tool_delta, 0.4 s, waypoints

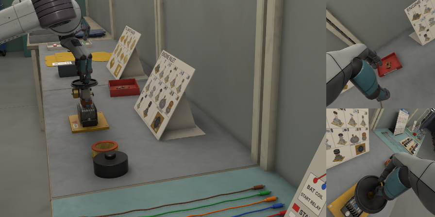R -334 425 1701, 1 100 1, 60 1 -80, 3, tips 22 42 153, 24 76 154, 9 55 79. L -447 322 2131, -1 100 0, -97 -1 -26, 80, tips 21 -8 153, 34 -108 155, 9 -108 154. Base. Camera 628, -1 31 95, 100 3 0

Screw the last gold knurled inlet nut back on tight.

R502501500497500612497t503511497i501489497m500500500 L501499500500500500499t500500500i501500500m500500500 B500500500
